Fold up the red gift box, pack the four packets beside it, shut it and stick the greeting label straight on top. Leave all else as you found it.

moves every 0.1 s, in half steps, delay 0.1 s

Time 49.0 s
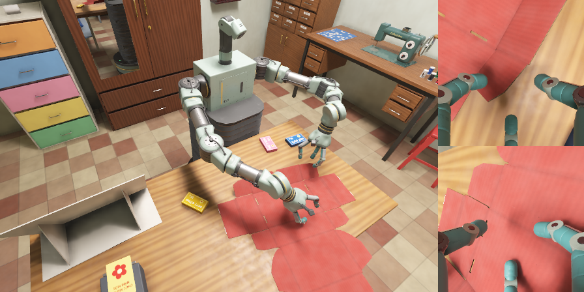C546 R593713368565576504424565494065t500459646i533521646m465520646e497662406 L609700426478594476405484525066t500541646i536479647m464479647e641658506

Rm473526498 L412486492459488534500
Ri511513501 L405502487456488539500
L402506484454488539500
Ri512513501 L403508481452488540500
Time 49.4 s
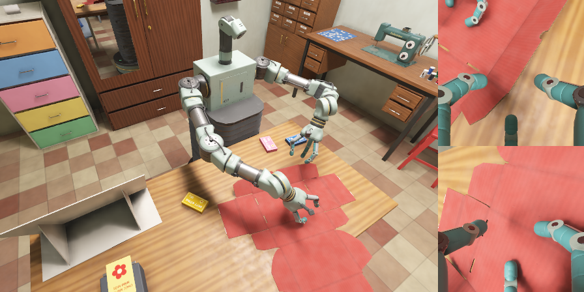C546 R593712368565576504424565494066t500459646i534521646m464520646e497662406 L595695424465582455407473524066t500541646i536479647m464479647e642668511

L412512475455488537500e466624522
Rm474526498 L428520465464490531500e459610508
Ri513513501 L448526454474492522500e455588492
L464528453483492514500
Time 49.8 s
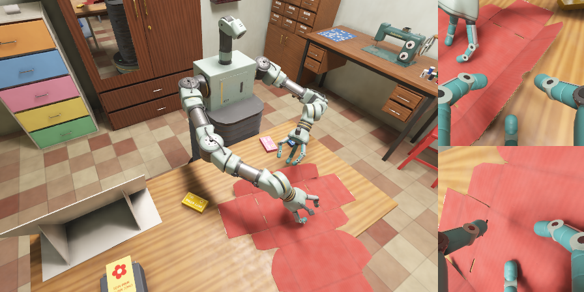C546 R593713368565576504424565494066t500459646i534521646m464520646e497663406 L580696420454559434412460526066t500541646i535479647m464480647e638688515

L476524458488494509500
Ri513513501 L486516475
Ri514513501
Rm475526498 L499502496
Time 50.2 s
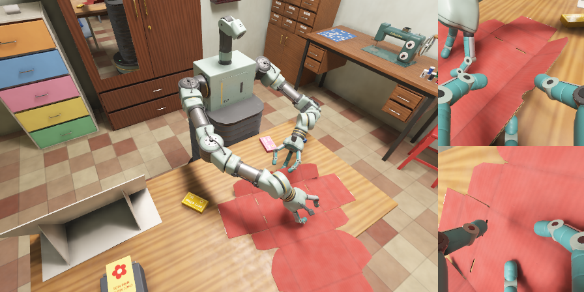C546 R593713368565576504424565494066t500459646i534521646m464520646e497662406 L575700412453550428414457526066t500541646i536479647m464480647e632697513

hold
Ri515513501
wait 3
L501500498
Ri516513501
hold
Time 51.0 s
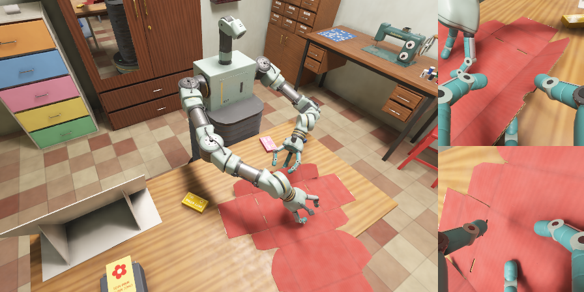C546 R593713368565576504424565494066t500459646i535521646m464520646e497662406 L576701412453550428414457527066t500541646i536479647m464480647e632697513

Ri516513502m476526499
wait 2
L503484485
L507470468
L513458448
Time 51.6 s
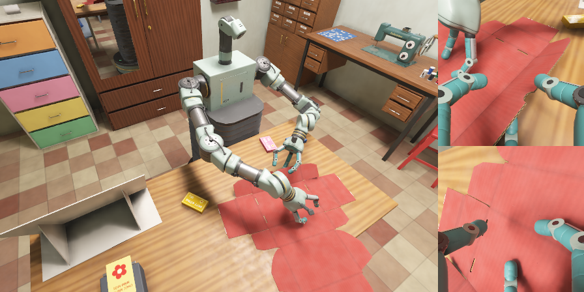C546 R593713368565576504424565494067t500459646i536521647m464520646e497662406 L576700411453550428414457527067t500541646i536479647m463480647e632697513

L518462434m501500500
L520474426m502500500
L523488421m504500500
L523506421
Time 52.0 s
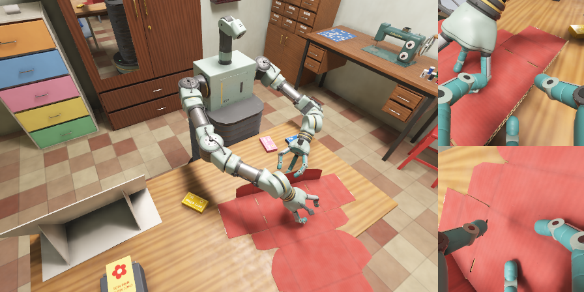C546 R593712368565576504424565494067t500459646i536521647m464520646e497662406 L579694401452550428414456526069t500541646i536479647m460480647e630691505

L522518425m507499499
Ri515513501m476526499 L517532432m509499500
L513538440m510496500
L509542451m509494501
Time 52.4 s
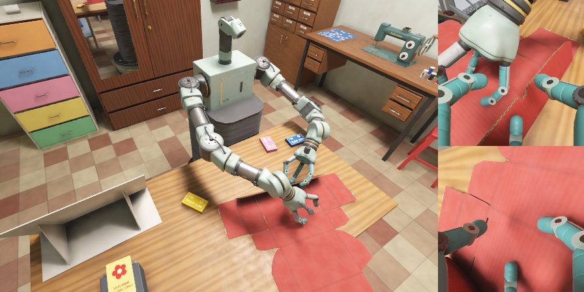C546 R593712369565576505424565494074t500459646i542522648m459522647e498662406 L582696390452551428414456526066t500541646i536479647m461485646e627688497

Ri508512500m483525498 L509538467m506494501
Ri507512500m485525498 L507528478
Ri506512500m486524499 Lm501486503
Ri504512500m487524499 L501516485m499482504
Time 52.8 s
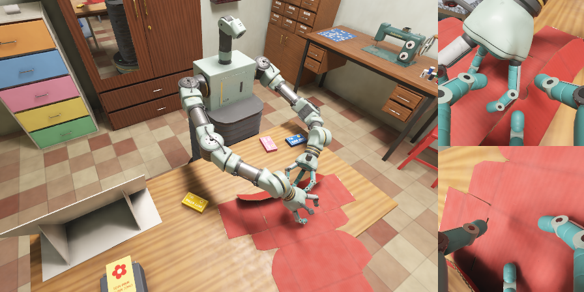C546 R593712369565576505424565494074t500459646i542522647m459522647e498663406 L584700386452551429414456526060t500541646i536479647m468493643e624689494

Ri503511500m487524499 L499514488m497480504
Ri502511500m489524499 Lm496478504
Ri500511501m490524500 Lm495476504
Ri499511501m490523500 Lm494475504
Ri498510501m491523500 Lm493473503
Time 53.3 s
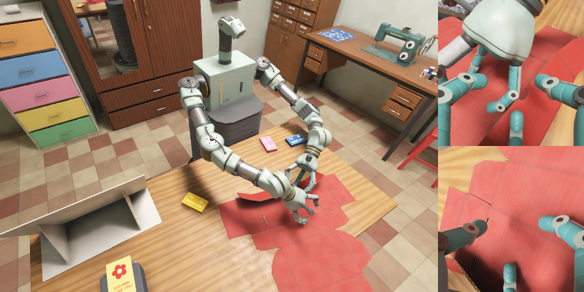C546 R593712369565576505424565494074t500459646i542522647m459522647e498663406 L583700386452551429414456526061t500541646i536479647m468491644e623689494

Rt500505500i493501500m505504501 L500504498t500495500i495503500m503488503
Ri489497499m510497500 L495484513m504493502
Rt500505500i488497500m512496500 L486468546496498499500t500495500i495503500e524508533
Rt500505500i488500500 L473456588t500499500m503495501e538514557
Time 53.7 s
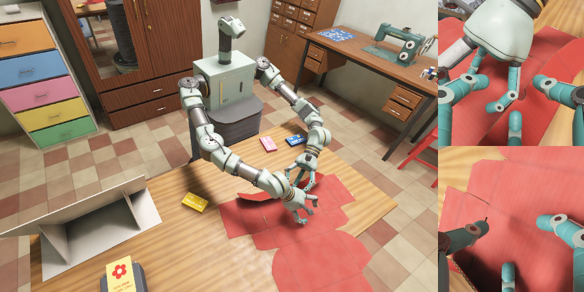C546 R592713369564576505424564494068t500462647i541517646m459517646e498663406 L583700386452551429414456526056t500537647i532481647m469488646e624689494

Rt500508498i491503499m510504499 L471446615t500495499i493504498m508501499
Rt500518495i481498496m519499495 L478430618t500490497i487508495m511505496
R501506506t500521493i475495492m525495492 L493426592500510492500t500489497i487508495m512506495
R500480500500496500500t500512496i482498496m518498496 L507434558505528476500t500502501i504498501m494496501
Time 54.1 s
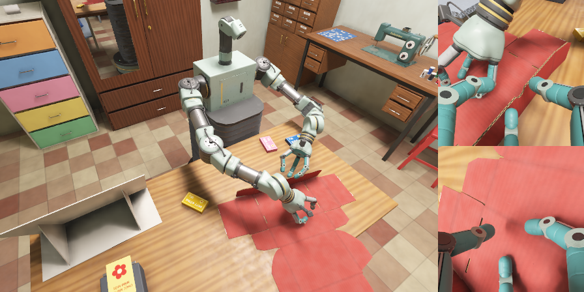C546 R593715369564576505424564494042t500472645i528508643m472508643e497664406 L579691401453550427414457526042t500531645i525485645m477487645e631690504

R501448494500494500500t500486505i512511507m488511507 L519458530509546459500
R498420492498490499500t500482506i518512508m482512508 L523482511510560446500
R488416501492480502500i515509506m485509506 L526500504511566442500
R469424515481464506500i505503501 L525510500511568440500m499499501
